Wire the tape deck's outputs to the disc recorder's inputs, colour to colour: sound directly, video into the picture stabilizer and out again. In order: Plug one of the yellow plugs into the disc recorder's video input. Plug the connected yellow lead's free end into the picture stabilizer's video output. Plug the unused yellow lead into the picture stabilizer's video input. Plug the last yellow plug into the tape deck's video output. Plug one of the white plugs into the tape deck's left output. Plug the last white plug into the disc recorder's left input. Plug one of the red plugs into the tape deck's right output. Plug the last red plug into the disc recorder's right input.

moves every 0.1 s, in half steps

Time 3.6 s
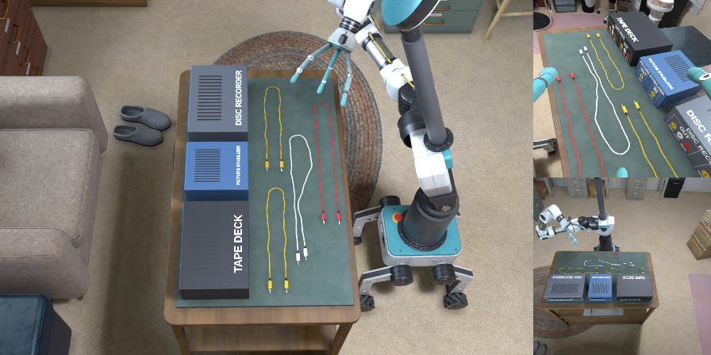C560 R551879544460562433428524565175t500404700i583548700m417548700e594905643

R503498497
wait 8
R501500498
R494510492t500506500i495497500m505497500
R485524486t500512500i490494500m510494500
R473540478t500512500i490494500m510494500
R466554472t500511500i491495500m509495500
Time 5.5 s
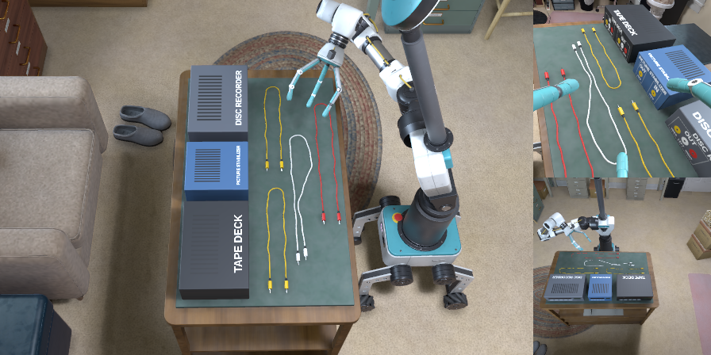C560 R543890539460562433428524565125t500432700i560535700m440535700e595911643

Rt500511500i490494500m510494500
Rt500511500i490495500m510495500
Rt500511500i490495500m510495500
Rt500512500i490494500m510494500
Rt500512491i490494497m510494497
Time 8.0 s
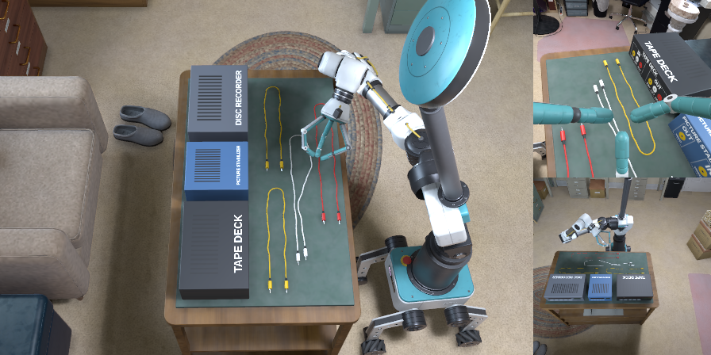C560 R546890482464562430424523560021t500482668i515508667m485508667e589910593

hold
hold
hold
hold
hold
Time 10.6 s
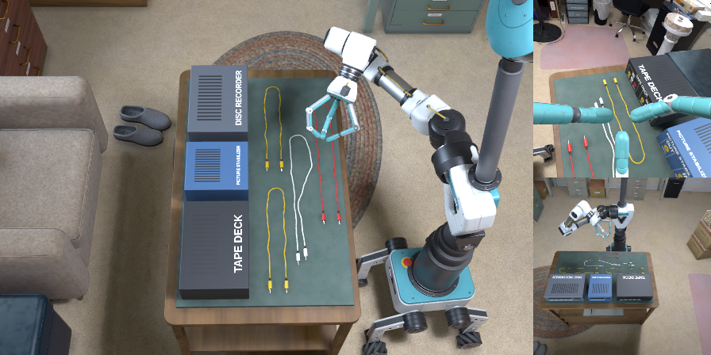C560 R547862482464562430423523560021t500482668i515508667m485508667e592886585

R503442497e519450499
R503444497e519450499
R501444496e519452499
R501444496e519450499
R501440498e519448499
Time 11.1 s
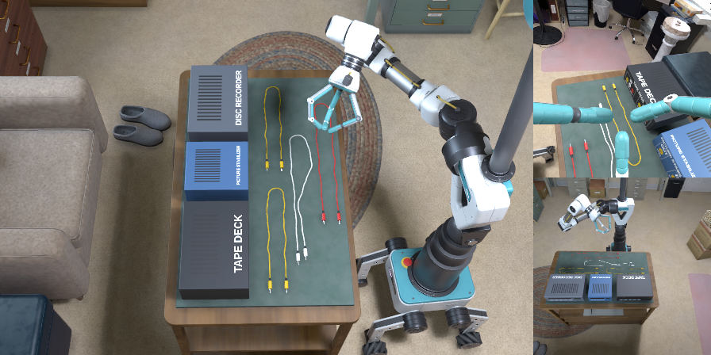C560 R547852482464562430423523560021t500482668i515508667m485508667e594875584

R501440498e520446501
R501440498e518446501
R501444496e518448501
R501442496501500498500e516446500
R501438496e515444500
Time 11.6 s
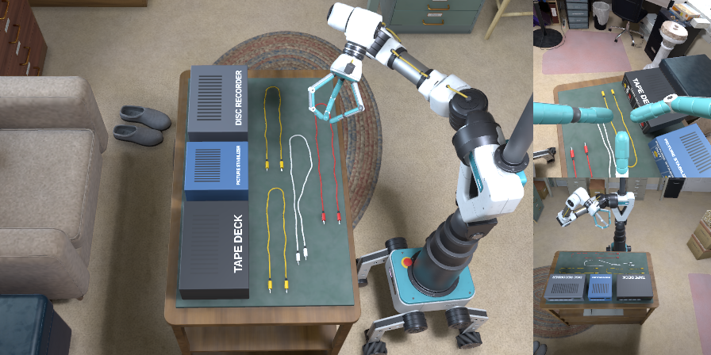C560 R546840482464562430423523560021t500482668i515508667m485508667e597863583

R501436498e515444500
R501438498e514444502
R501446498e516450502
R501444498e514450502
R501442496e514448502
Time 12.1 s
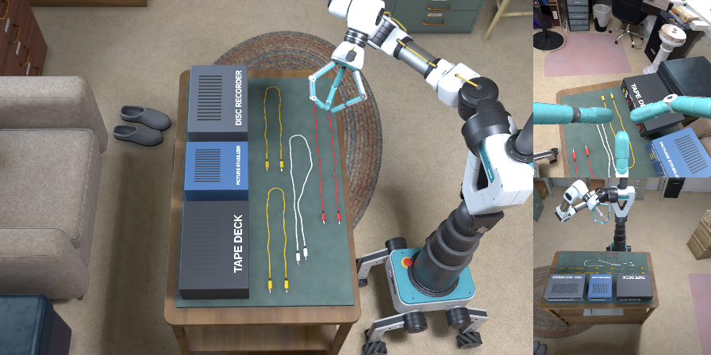C560 R546828482464562430423523560021t500482668i515508667m485508667e598851582

R501436496e512444501
R501440496e512444503
R501444496e512448503
R501446498e512450503
R501442498e510448503
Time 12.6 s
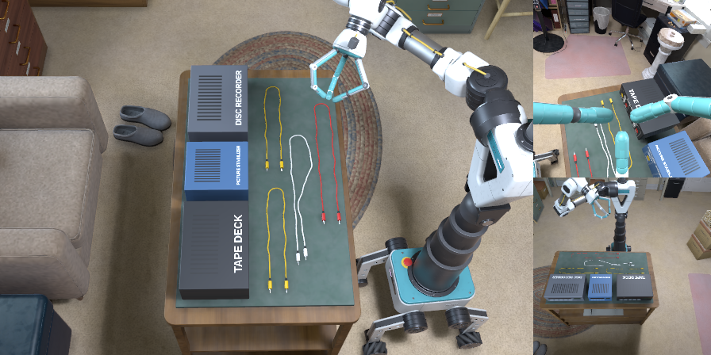C560 R546817482464562430423523560021t500482668i515508667m485508667e599840581

R503444497e510450503
R503450497e513452506
R503460497e514460508
R502468499e512470508
R502478499e507482504
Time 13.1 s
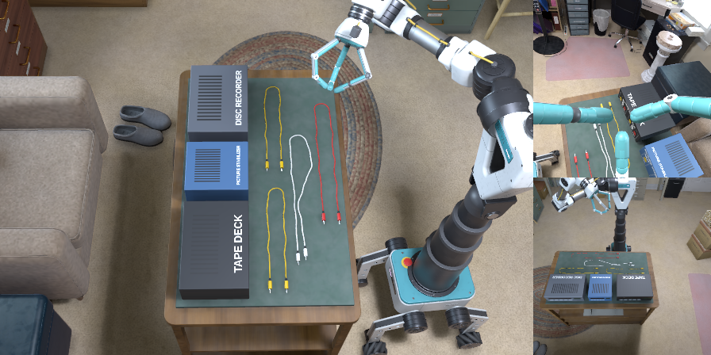C560 R546808482464562430423523560021t500482668i515508667m485508667e600830582

Re505492504
hold
hold
hold
R504496495499500498500
R506496491497500497500
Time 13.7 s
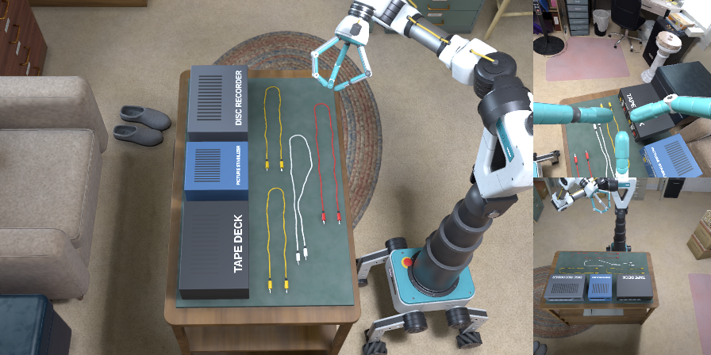C560 R546806482465562430423523560021t500482668i515508667m485508667e600829582

R511494484492498492500e505504504
R517494476487498488500e512504509
R524492465482496483500e512506509
R532488457475496477500e511508507
R538482450469494469500e511510507
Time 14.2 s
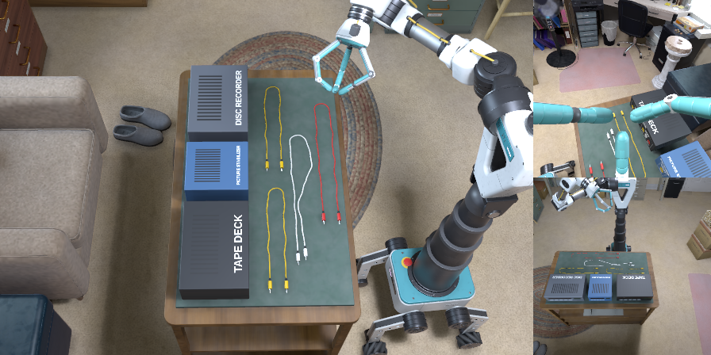C560 R549805477471558424425536556021t500482668i515508667m485508667e601829582

R539476446464494459500e514512510
R542468445457494451500e517512513
R540460445452496441500e516514511
R535452447448498432500e519518514
R523442452444502423500e518518511
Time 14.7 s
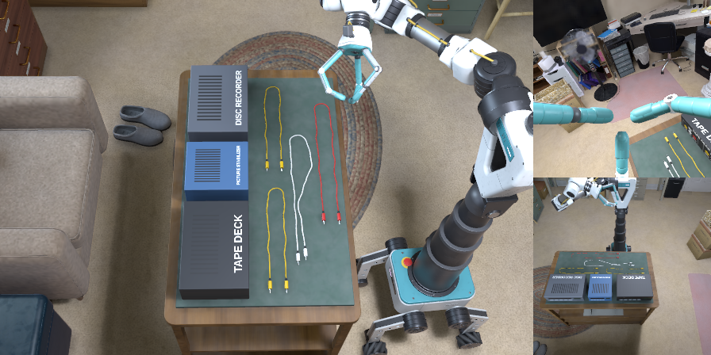C560 R558798465491539408443574537021t500483668i515508667m485508667e602831583

R506436462443504414500e520522512
R485432471439506403500e520520512
R459434485438510392500e523518515
R428444497439514380500e525520515
R395462511440518372500e525520515
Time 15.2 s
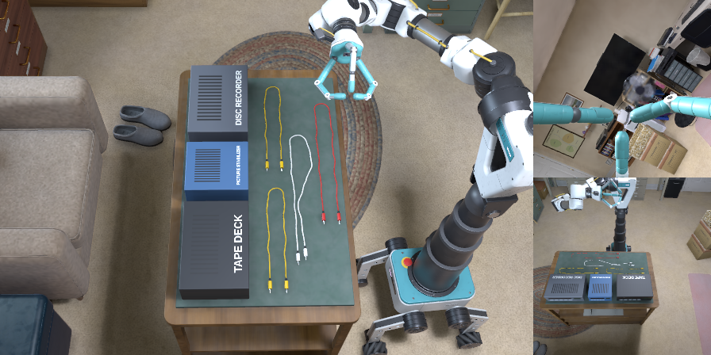C560 R556784460500504400499600504021t500483668i515508667m485508667e605833585

R363490523440522363500e524520513
R332530537440526355500e529522516
R312576550442530347500e527522514
R303630562446534342500e527522514
R306688572449538337500e527520514
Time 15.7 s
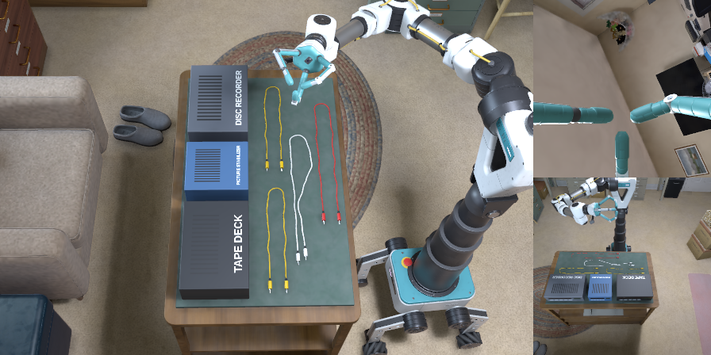C560 R519788469466475409583538459021t500483668i515508667m485508667e610837587

R323746580452542334500e527518514
R358794586456546333500
R404824586459546338500
R453826581463546345500e524510513
R488804575468546359500e516506509
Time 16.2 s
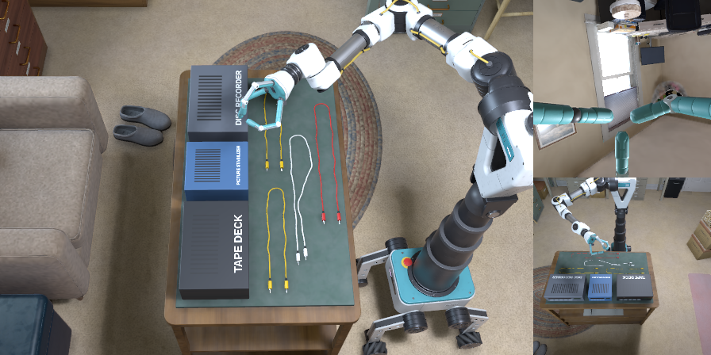C560 R488848488430512429548434442021t500483668i515508667m485508667e614840589

R507766574478546374500e502504501
R511724582491546388500e493498496
R515682589502544401500e486496492
R525646590510540411500e480498488
R539620583513532421500e479504486
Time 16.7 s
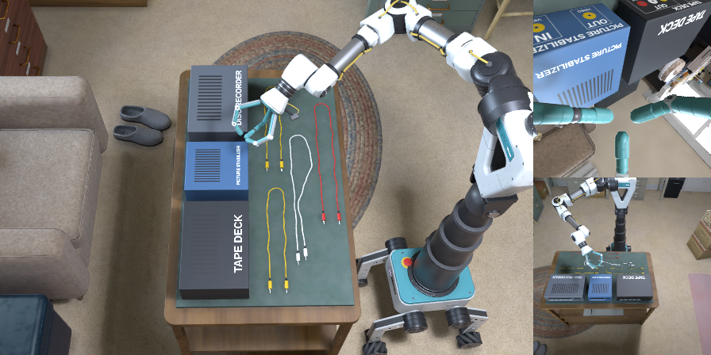C560 R490898506439560448468421447021t500482668i515508667m485508667e614841589

R553598572514526427500e483506487
R564582561513520431500
R572566549509516436500
R576552539508512440500
R576540531506510446500e486504490
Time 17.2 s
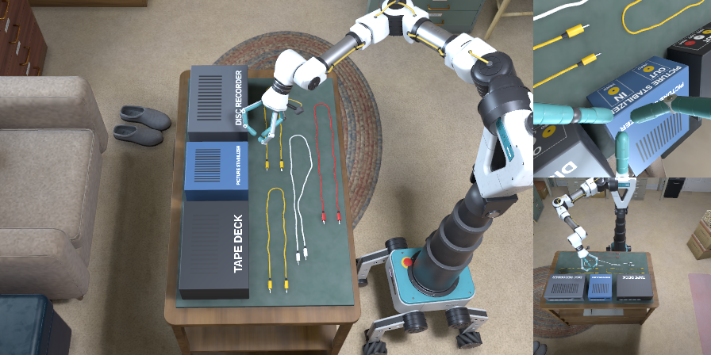C560 R502916519464584459432447450021t500483668i515508667m485508667e611841587

R574528524505506452500e488506491
R568518516503504457500e490506491
R561510512502502463500e488506491
R552504508502502469500
R542502505501500475500
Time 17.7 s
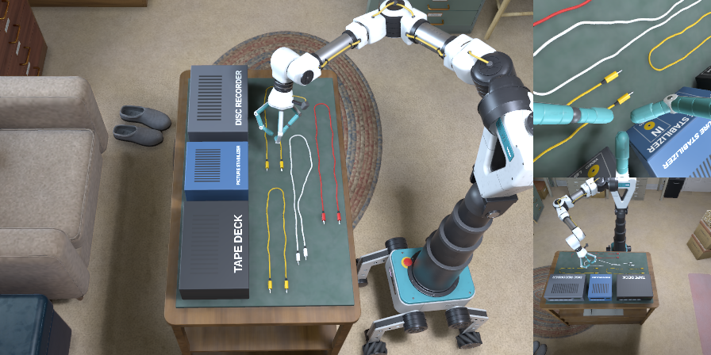C560 R519922524493592462416474452021t500483668i515508667m485508667e609842586

R531498502501500482500
R520498501
R511496499
R506496500501500498500
R502496499
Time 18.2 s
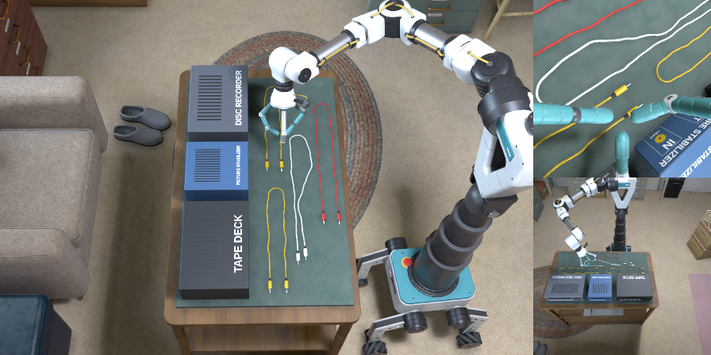C560 R523922525501593462414481452021t500483668i515508667m485508667e608842585

hold
hold
R502500499
R502514499
R503532497
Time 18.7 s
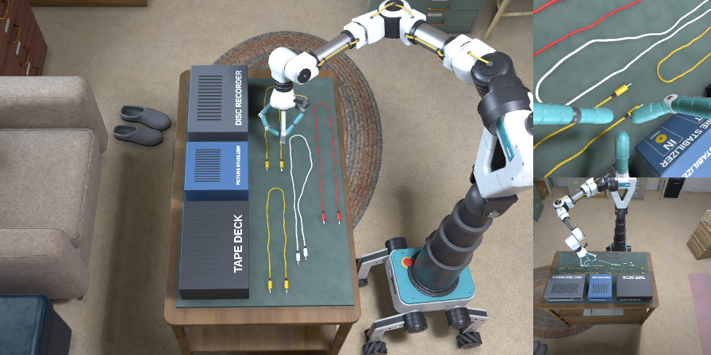C560 R523923525501593462414481452021t500483668i515508667m485508667e608842585

R503554497
R503568497
R503568497
R503554497
R502534499
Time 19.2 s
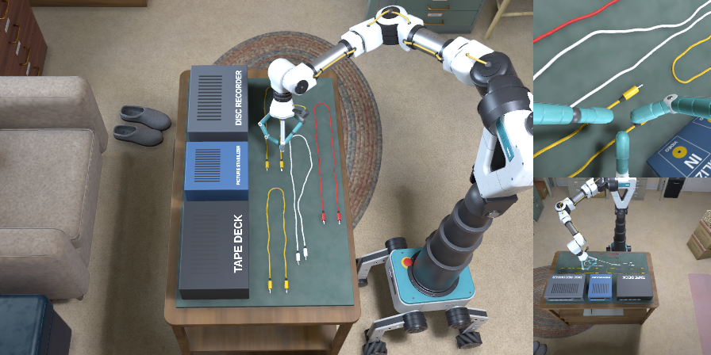C560 R523936525501593462414481452021t500483668i515508667m485508667e607847583

hold
hold
hold
hold
R504508485
R506522469500502500500
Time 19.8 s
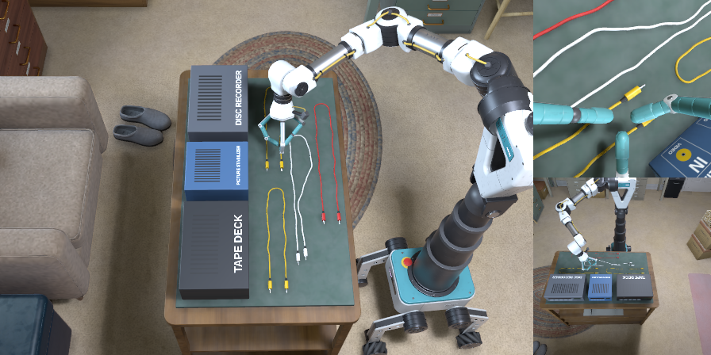C560 R523937524500593462414481452021t500483668i515508667m485508667e607848582

R509538451
R509548444502504501500
R507548452
R507546467
R504540485
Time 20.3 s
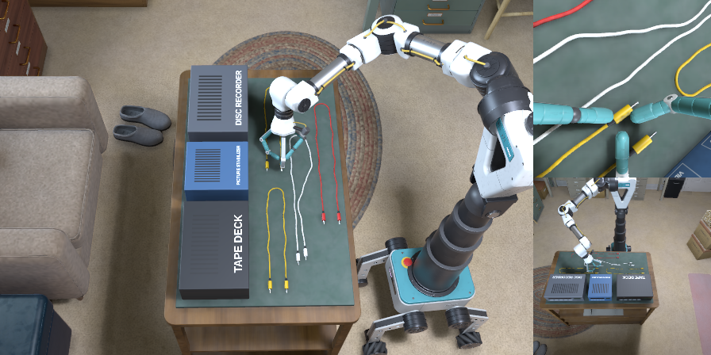C560 R524947515500593463413482454021t500483668i515508667m485508667e605853578

R504536493t500501500
R501526496t500503498i497498498m503498498
R504516495t500502500i498499501m502499501
R505514495t500504501i497498502m504498501
R505512495
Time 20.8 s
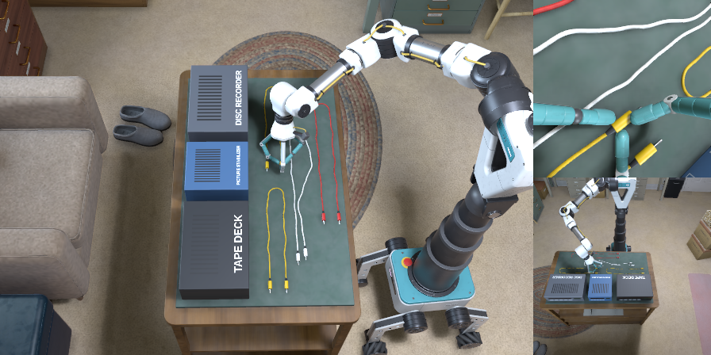C560 R524950514499593463413481454017t500486667i514508665m488507667e605855577

hold
Rm500500501
hold
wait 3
Rt500501499i501500502m501499499
Rt500504498i497498501m504497498
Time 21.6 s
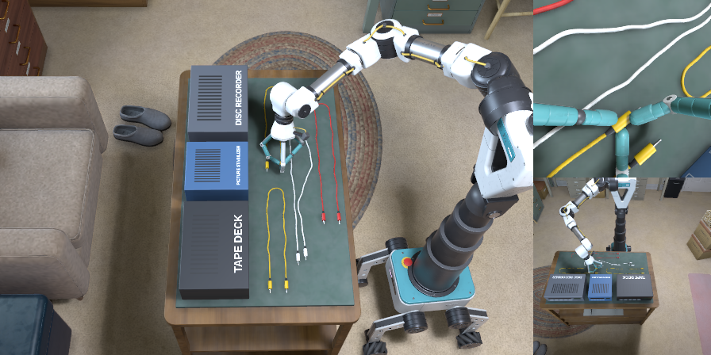C560 R524951514499593463413481454014t500488667i514508664m489506667e605855577

Rt500506496i494497499m508496496
Rt500507496i493496499m508495496
Rt500506497
hold
hold
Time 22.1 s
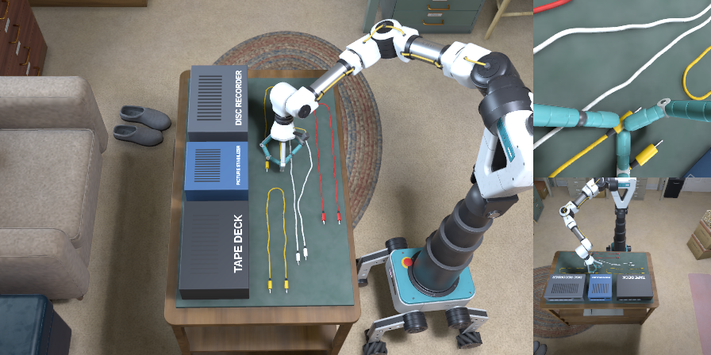C560 R524951514499593463413481454007t500490665i507504660m491507666e605855577

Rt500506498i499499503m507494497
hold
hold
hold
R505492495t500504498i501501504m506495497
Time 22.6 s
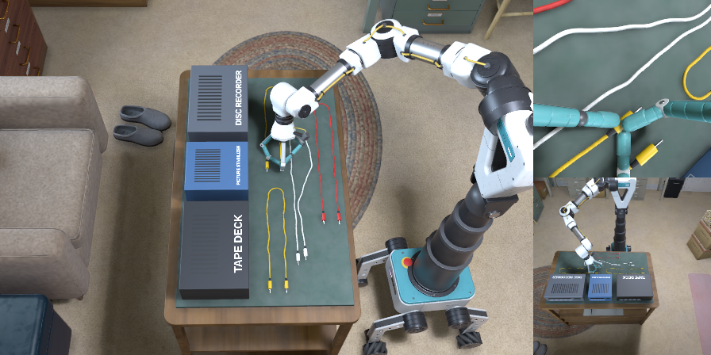C560 R524951514499593463413481454006t500490666i506504660m491507666e605855577

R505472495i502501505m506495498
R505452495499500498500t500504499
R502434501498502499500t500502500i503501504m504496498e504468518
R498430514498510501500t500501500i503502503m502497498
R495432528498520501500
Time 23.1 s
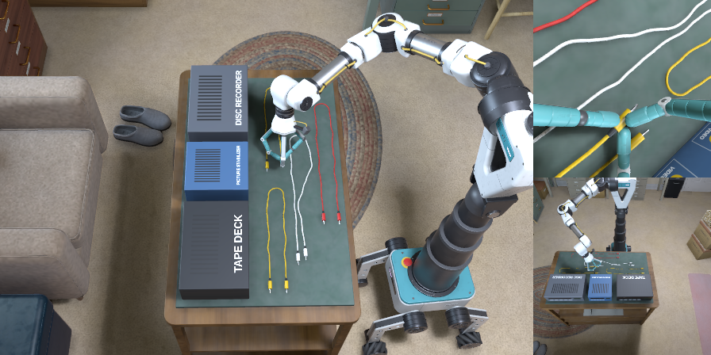C560 R524941515498593462412481457009t500490667i510506666m491508668e606851579

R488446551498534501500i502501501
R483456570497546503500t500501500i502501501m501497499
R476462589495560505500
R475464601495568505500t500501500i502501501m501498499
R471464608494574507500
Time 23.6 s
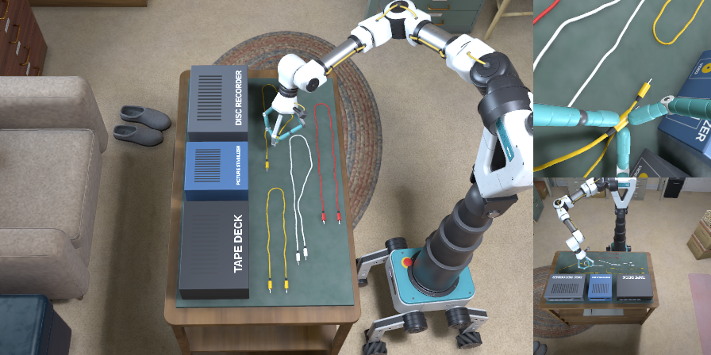C560 R519934529485592463403478487011t500490667i512507667m490507668e614845588

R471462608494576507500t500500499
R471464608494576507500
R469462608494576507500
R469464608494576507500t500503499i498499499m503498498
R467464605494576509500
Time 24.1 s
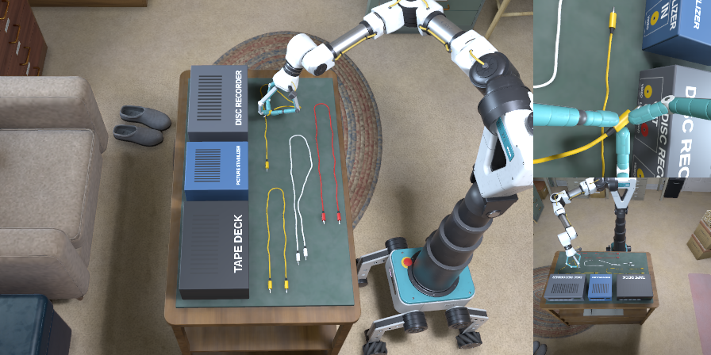C560 R510926554462589475414475544011t500490667i512507667m490507668e624840595

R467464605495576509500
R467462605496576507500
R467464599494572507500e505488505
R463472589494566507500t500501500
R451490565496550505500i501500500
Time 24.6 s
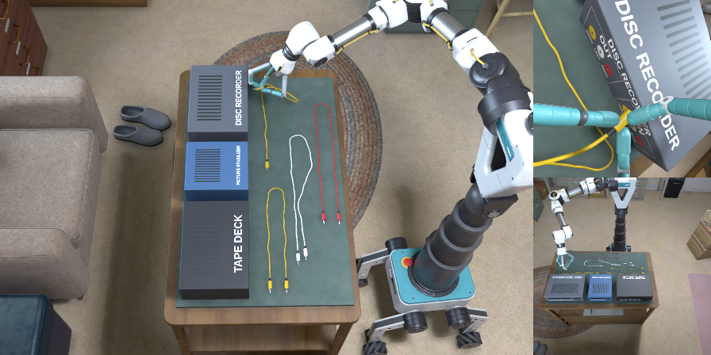C560 R503920575450586493443474578010t500490667i511506666m490507668e628837597

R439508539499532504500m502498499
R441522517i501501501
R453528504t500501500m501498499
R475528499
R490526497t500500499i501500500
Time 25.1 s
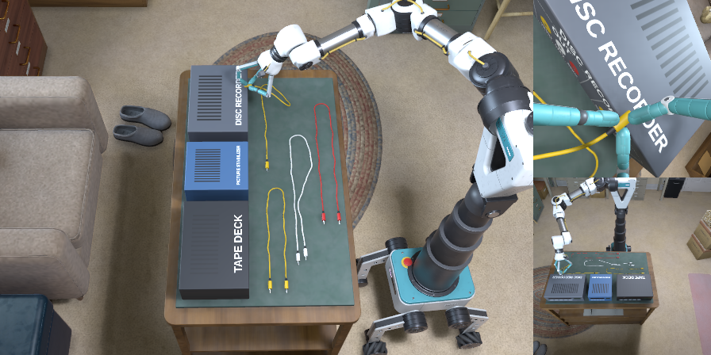C560 R492924580449586499455474586012t500490667i512507667m490507668e620843592

Rt500500499
R501508496
Rt500502500i499500500m503498499
Rt500503499i498499499
Ri497499499m504497498
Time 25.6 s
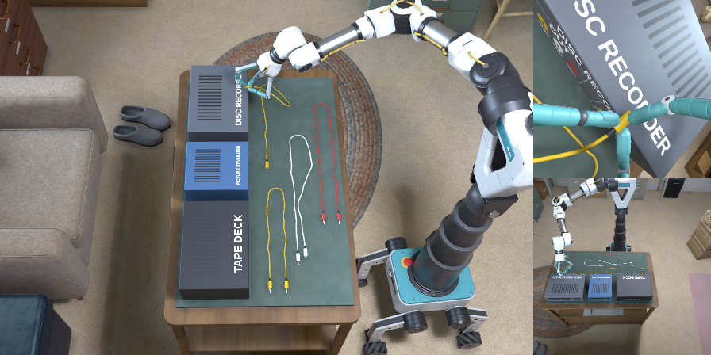C560 R492926581448585499455474586011t500490666i512507666m490507668e619844591

hold
Rm504497498
R503504497500500508500t500501500i500500501m502498499
R503510497500502523500t500500501i501500500m500499500
R505512497499500535500t500499500i502501500m499500500
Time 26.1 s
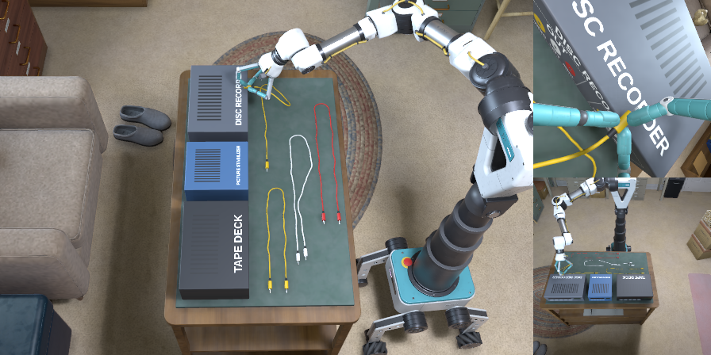C560 R491926581442582500458470586010t500490666i511507665m491508667e621844592

R505514495499500541500t500498500i503501501m498501501
R506514493498498539500t500497500i503501501m497501500
R504512493498498529500i502501501
R506506493499498520500t500503499i497498501m504495498
R504502495498498516500t500504499i495497500m505495498
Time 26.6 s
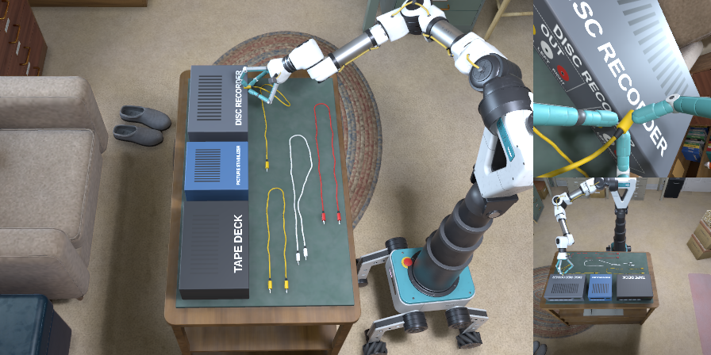C560 R490926580427568499465463586016t500488666i516509665m489508667e629847595

R504502495499498512500
R505502495t500502499i495497499
Rt500503499i494496499m504497498
Rt500503498i493496498m505497497
R505494497499500502500t500503498i492495497
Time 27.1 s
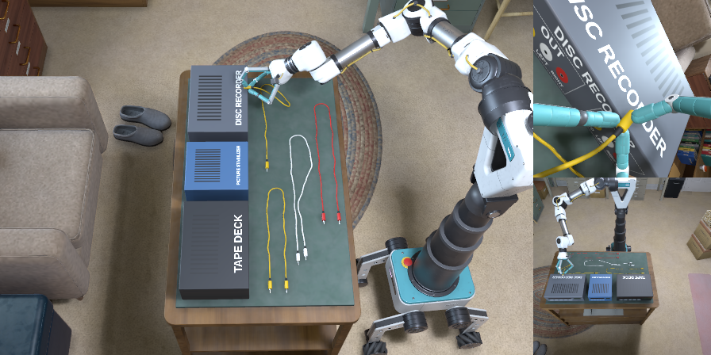C560 R490926580423564498466461586012t500490666i515509665m491506666e632849595

R507482498500500508500t500504498i491495497m506496497
R515476500501500513500t500505497m507496496
R530474498499500518500m508496496
R544480498501500521500t500506496i495497498m508495495
R555496494499500525500t500504498i497498499m506496496e572540503
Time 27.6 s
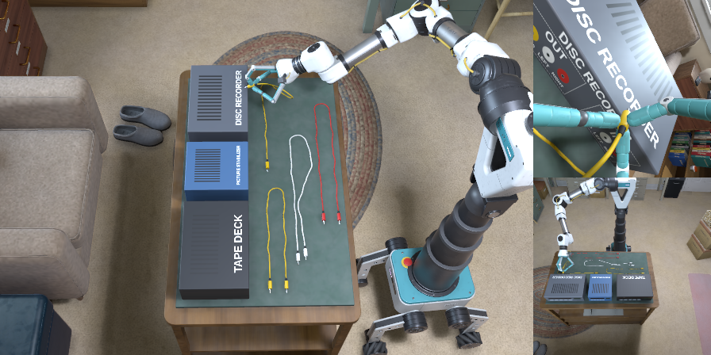C560 R493922580418558499470459586008t500491665i511506665m492505666e638850596

R561508496499500525500e585566492
R561528498499498525500t500505497i495497498m507495495e593602471
R546556506499500527500t500507496i494496497m508494495e591656432
R532582511499500525500i493496496m509494494e577688392
R520588510501502521500e555678376
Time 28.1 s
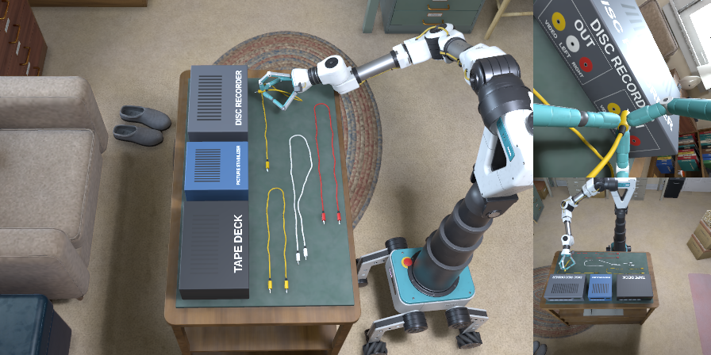C560 R502930580409541498477455586007t500492665i511506665m492505666e654871589

R513574506500500516500t500505498i495497498m507495496
R508544500t500503498i497498498m505495497
R504520499500500506500
Rt500504498
Ri497498499m505496497
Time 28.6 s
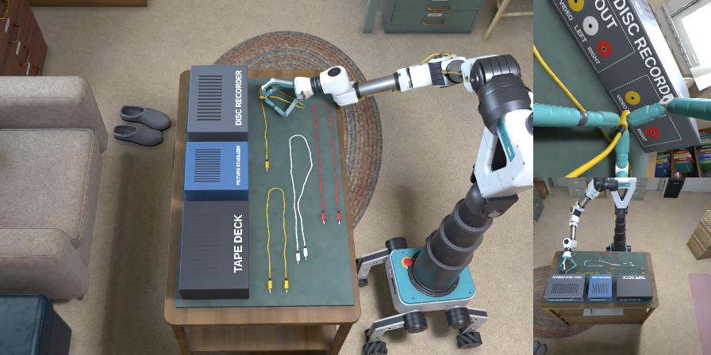C560 R504938581407536498480453586008t500491665i511506665m492504666e659889574

hold
hold
hold
R501496496
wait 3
R499496498
R490496497
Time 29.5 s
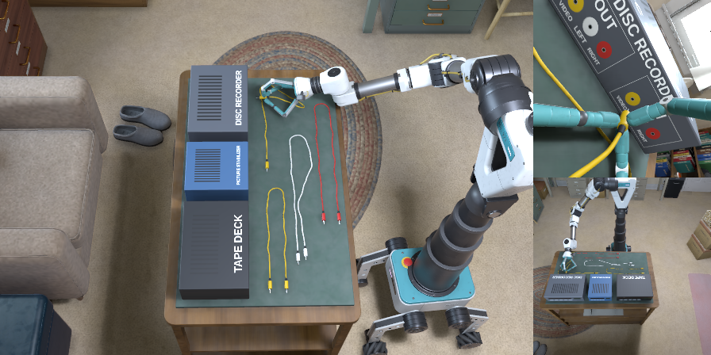C560 R503938581407536498480453586008t500491665i511506665m492505666e658890574

R480498499501500504500
R473498499
R474500497500500506500
R478498498
R484500498
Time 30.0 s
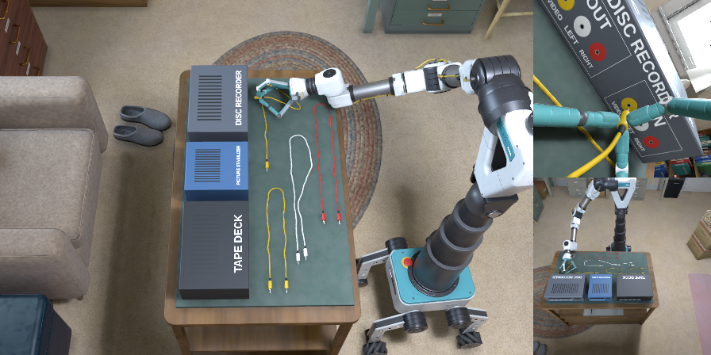C560 R499938581406533498481453586008t500491665i511506665m492505666e654893570

R486496498
R488496497
R490496497
R490496497t500505497i498497498m505495497
R494496498
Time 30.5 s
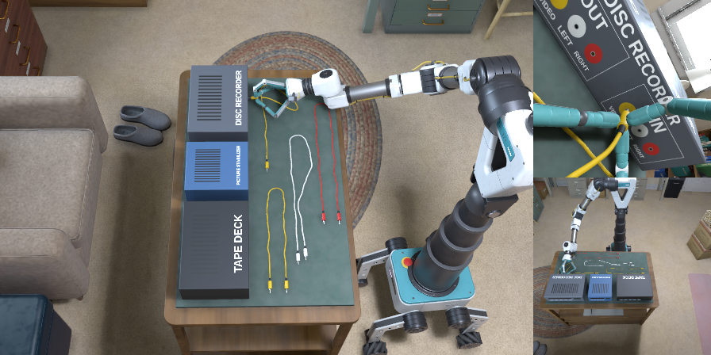C560 R495938580406533498482452586008t500491665i511506665m492504666e651893569

hold
hold
R499498498t500506497i496497498m506494496
R499502498t500507496i495496497m508493495
R497504497t500508496i494496497
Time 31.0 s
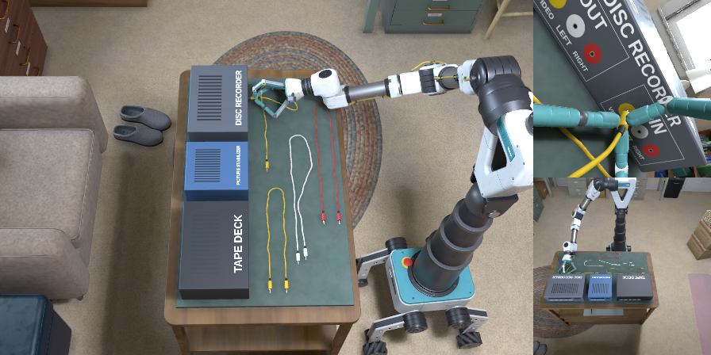C560 R495939580406533498482452586007t500491665i511505664m491504666e651893569

R494504498m508493495
R492504498
R488502499
R486502498
R486500498
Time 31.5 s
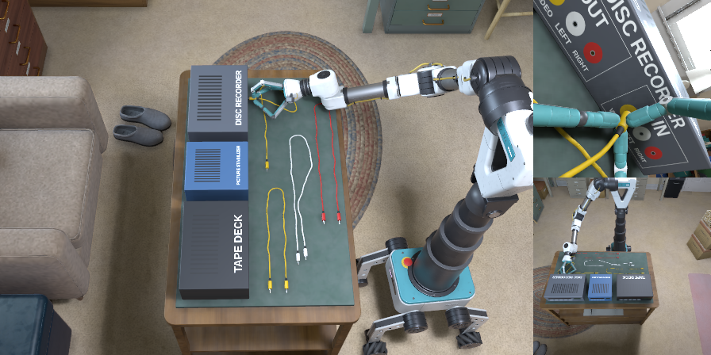C560 R494939580405532498482452586008t500491665i510506663m491503666e649894567

Rt500508495i496496499
R490498499
hold
hold
Rm510494494
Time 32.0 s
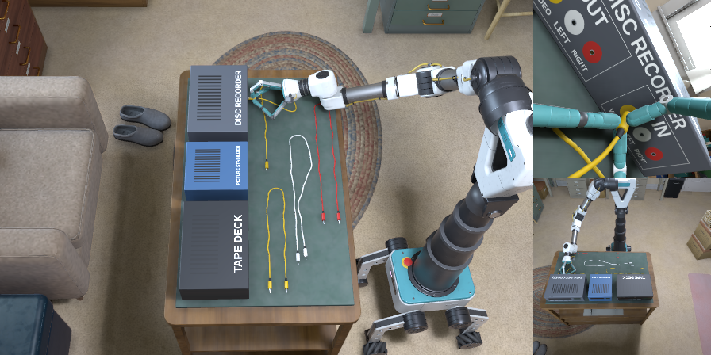C560 R493940581405533498482452586008t500492664i511505663m490503666e648894567

hold
R495496496499502496500
R497494495499508489500
R499494496499510487500t500507497i495497500m511495494
R499496496501508490500
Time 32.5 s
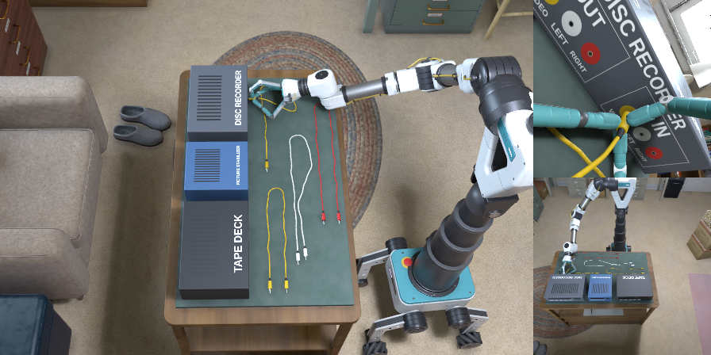C560 R493940580407537501483454587008t500492664i511506664m490503666e648891571

R490498497
R476498498
R471496498
R474496497t500505498i493496497m512495494
R486496498i491496496m511496495
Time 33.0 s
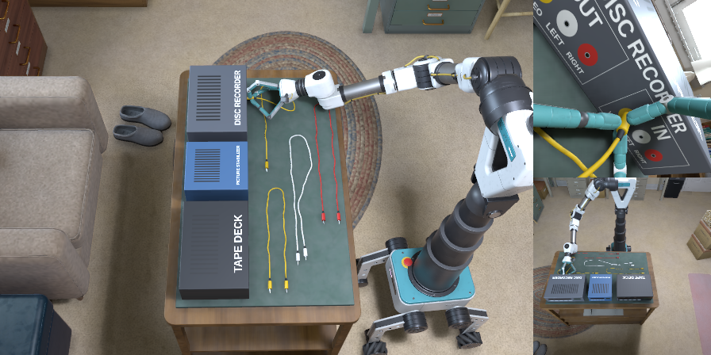C560 R491940581407538503484453587008t500492664i512505665m490503665e645889572

R495496496
R501496498
hold
hold
hold
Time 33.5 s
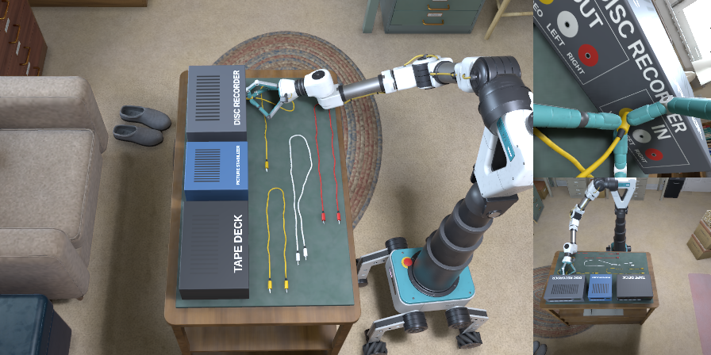C560 R491940581408538503483453587008t500492664i511506665m490504666e645889572

R503496497t500504498i494497497m509496495
R503494497t500501499i498499499m503499498
R505494497t500499500i501500500m500499500
R507492498t500499500m499500500
R511492499t500498500i502501500m499501500
